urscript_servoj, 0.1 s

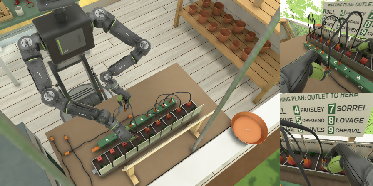R joints 71 8 -83 51 52 -30 76, 696 54 913, 12 62 -78, 99 -14 4, 0, tips 15 36 124, 16 58 126, 6 45 63, -10 43 55, -22 42 50. L joints 69 30 -94 113 17 -96 154, 519 94 912, 51 -32 -79, -54 -84 -1, 1, tips 15 -36 125, 16 -59 126, 6 -45 63, -10 -43 56, -22 -42 51. Torso joints 443. Base. Camera 1132 -247 2206, -43 31 -85, 56 83 3
servoj([1.2383, 0.1451, -1.4402, 0.8908, 0.9145, -0.5299, 1.3302]) # right
rq_move(255) # right
set_thumb([0.015, 0.036, 0.124]) # right
set_index([0.016, 0.058, 0.126]) # right
set_middle([0.006, 0.045, 0.063]) # right
set_ring([-0.010, 0.043, 0.055]) # right
set_little([-0.022, 0.042, 0.050]) # right
servoj([1.1994, 0.5321, -1.6422, 1.9746, 0.3025, -1.6775, 2.6952]) # left
rq_move(252) # left
set_thumb([0.015, -0.036, 0.125]) # left
set_index([0.016, -0.059, 0.126]) # left
set_middle([0.006, -0.045, 0.063]) # left
set_ring([-0.010, -0.043, 0.056]) # left
set_little([-0.022, -0.042, 0.051]) # left
set_torso([0.443])
set_base([0.000, 0.000, 0.0000])

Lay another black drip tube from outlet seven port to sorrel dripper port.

servoj([1.2311, 0.1365, -1.4414, 0.8729, 0.9171, -0.5200, 1.3213]) # right
set_thumb([0.018, 0.065, 0.111]) # right
set_index([0.022, 0.028, 0.111]) # right
set_ring([-0.011, 0.043, 0.056]) # right
servoj([1.1995, 0.5320, -1.6421, 1.9725, 0.3030, -1.6758, 2.6944]) # left
rq_move(255) # left
set_thumb([0.016, -0.052, 0.119]) # left
set_index([0.018, -0.042, 0.121]) # left
set_base([0.000, 0.000, 0.0001])
